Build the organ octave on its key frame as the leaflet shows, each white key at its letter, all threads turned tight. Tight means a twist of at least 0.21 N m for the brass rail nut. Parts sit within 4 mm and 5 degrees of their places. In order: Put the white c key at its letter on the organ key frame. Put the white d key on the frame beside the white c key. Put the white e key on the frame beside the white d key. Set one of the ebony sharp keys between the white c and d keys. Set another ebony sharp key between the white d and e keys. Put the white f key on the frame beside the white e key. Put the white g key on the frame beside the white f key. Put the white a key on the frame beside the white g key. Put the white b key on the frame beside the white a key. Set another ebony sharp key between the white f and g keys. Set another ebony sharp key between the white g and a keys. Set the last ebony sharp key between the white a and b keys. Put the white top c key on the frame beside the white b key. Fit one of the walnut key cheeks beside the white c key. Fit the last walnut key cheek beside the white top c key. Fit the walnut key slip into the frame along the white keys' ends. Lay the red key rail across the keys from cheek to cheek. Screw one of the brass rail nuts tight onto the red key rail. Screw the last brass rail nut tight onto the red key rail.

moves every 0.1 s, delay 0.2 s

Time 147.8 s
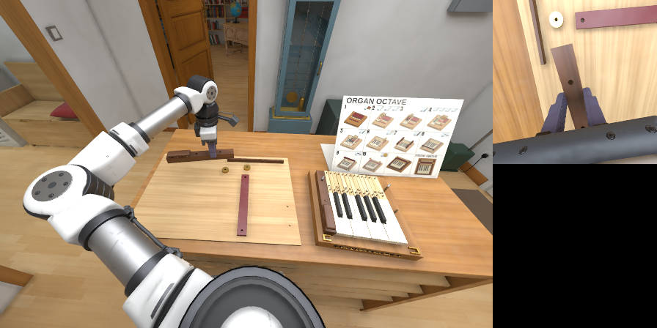C546 R468611369500600501515501401027e421567292

R562500485500484499500
R562500486500484499500
R561500486500484500500
R561499486500485500500
R561500486500484500500
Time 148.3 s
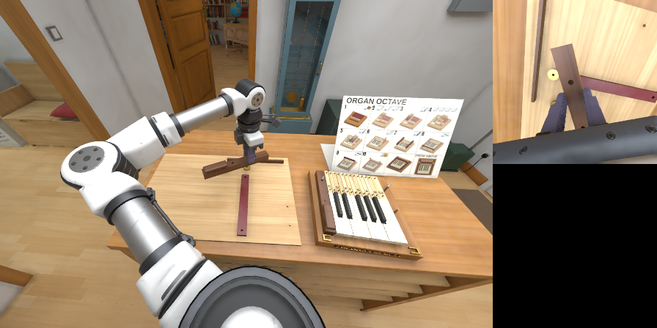C546 R501612362500600501543501410027e431563304

R562500486500484499500e538495528
R562500486500484499500
R562499486500484500500
R561499486500484500500
R561500486500484500500
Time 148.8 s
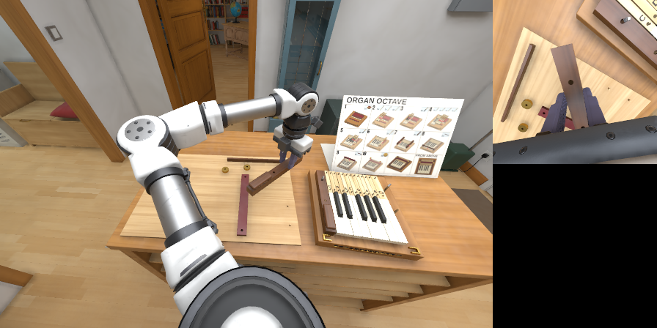C546 R533611355500600501567501426027e449558318

R561500486500484499500
R562500486500484500500
R562499486500484500500
R562500486500485500500
R561499486500485499500
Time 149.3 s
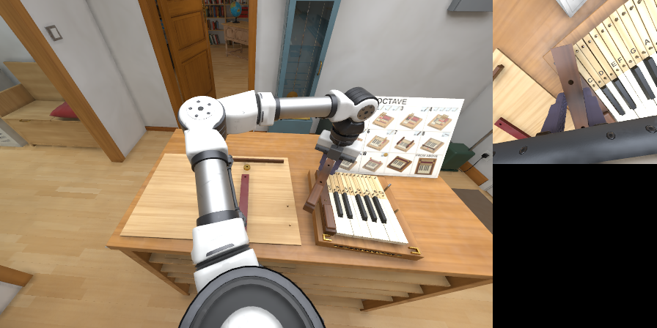C546 R565611347500600501586500449027e476554329

R561500486500484499500
R559500486500485499500
R554502487500486500500
R539504491500490500500
R524505495501494500500
